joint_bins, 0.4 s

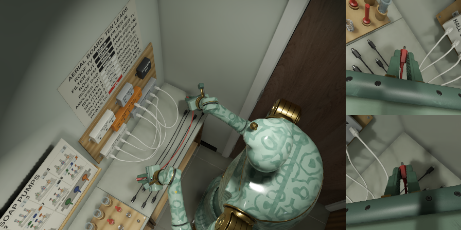R joints 5 4 -4 119 13 -93 65, 483 -286 172, 66 -25 -70, -50 -85 -16, 14. L joints 21 24 -41 117 23 -111 125, 481 201 179, 69 26 -68, 60 -74 32, 14. Torso joints 396. Base. Camera 171 392 1593, 22 -36 -91, -87 -49 -2

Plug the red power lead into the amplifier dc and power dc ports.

163 121 150 146 184 74 109 1 152 143 144 158 180 143 91 1 128 128 128 128
